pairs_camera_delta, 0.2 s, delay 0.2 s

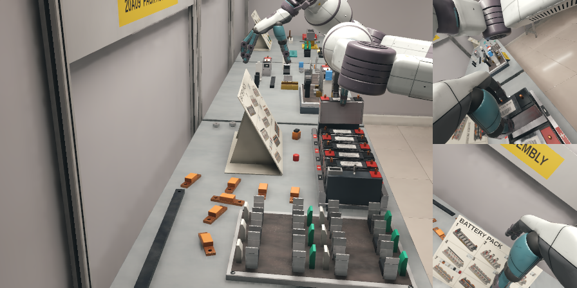R 172 -295 1715, 0 94 35, -100 -2 8, 119, tips 21 -14 152, 30 130 154, 6 130 155. L 448 -164 1784, 0 94 34, -11 34 -93, 46, tips 22 -25 153, 30 -91 155, 6 -92 155. Base. Camera 660, 0 -94 -35

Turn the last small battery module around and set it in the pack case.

R: position x=+1 y=-1 z=-2 rotation rx=+0.0 ry=-0.1 rz=+0.1 thumb thumb_x=+0 thumb_y=+0 thumb_z=+0 index index_x=+0 index_y=+0 index_z=+0 | L: position x=+2 y=+47 z=+24 rotation rx=+0.6 ry=+1.6 rz=+0.5 grip=-15 thumb thumb_x=+3 thumb_y=-31 thumb_z=-8 index index_x=+0 index_y=+21 index_z=-5 middle middle_x=+0 middle_y=+11 middle_z=-3 | base forward=+0 left=+0 turn_left=+0.0
